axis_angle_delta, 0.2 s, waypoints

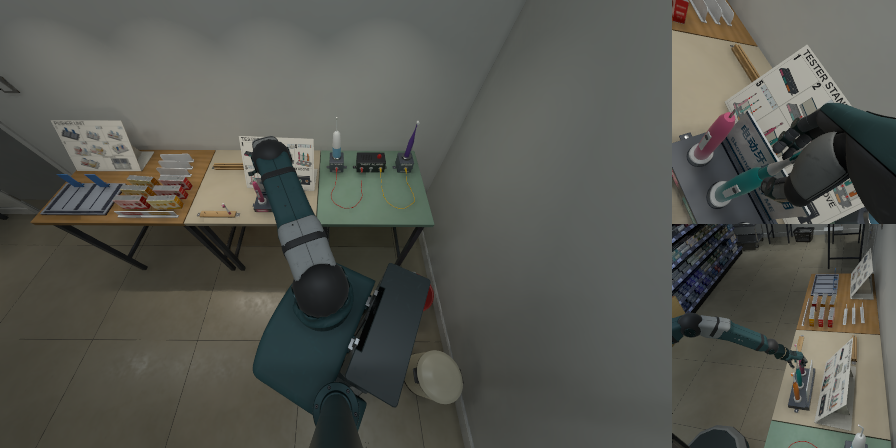R 625 -465 235, 0 0 -100, 76 -65 0, 31, tips 15 24 124, 24 70 125, 6 70 125. Base. Head -64 57. Camera -29 110 1055, 24 -48 -84, -90 -44 0

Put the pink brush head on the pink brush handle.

position: -0.1 0.3 2.7; gripper: 3.1; thumb: 0.0 0.0 0.0; index: 0.0 0.0 0.0; middle: 0.0 0.0 0.0
base: 0.0 0.0 0.0
